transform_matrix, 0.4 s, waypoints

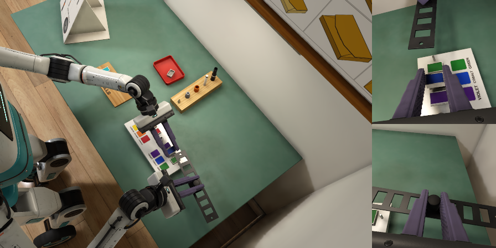R 598 -365 108, 82 6 -57, 7 -100 0, 21. L 574 -211 52, 19 -71 -68, -98 -19 -8, 31. Camera 381 -543 1080, 25 36 -90, 91 -40 9
right matrix: 0.569 0.071 0.819 0.598 0.042 -0.997 0.058 -0.365 0.821 0.001 -0.571 0.108; gripper: 0.021
left matrix: 0.073 -0.979 0.188 0.574 -0.676 -0.187 -0.713 -0.211 0.734 -0.076 -0.675 0.052; gripper: 0.031

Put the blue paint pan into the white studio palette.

right matrix: 0.569 0.071 0.819 0.598 0.042 -0.997 0.058 -0.365 0.821 0.001 -0.570 0.108; gripper: 0.011
left matrix: 0.074 -0.979 0.192 0.574 -0.675 -0.191 -0.712 -0.210 0.734 -0.077 -0.675 0.040; gripper: 0.025
